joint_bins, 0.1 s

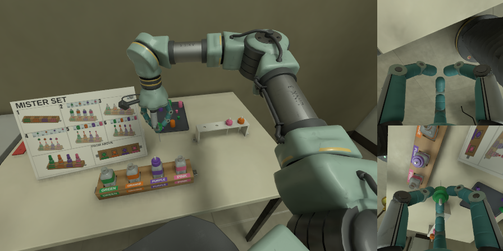R joints 110 34 -104 92 -107 105 -130, 527 -180 208, 0 0 -100, 89 -46 0, 25, tips 0 -20 146, 19 11 146, -18 10 146. L joints 94 59 -76 122 -126 131 -84, 398 288 206, 0 0 -100, -19 -98 0, 15, tips 0 16 132, 14 -8 132, -14 -8 132. Torso joints 287. Base. Camera 99 -44 572, 66 -40 -64, -52 -86 0

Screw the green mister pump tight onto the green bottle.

128 115 130 123 131 127 116 19 128 128 128 128 128 128 128 128 128 128 128 128 128 128 128 128 28 128 128 128 128 128 128 128 128 128 128 128 128 128
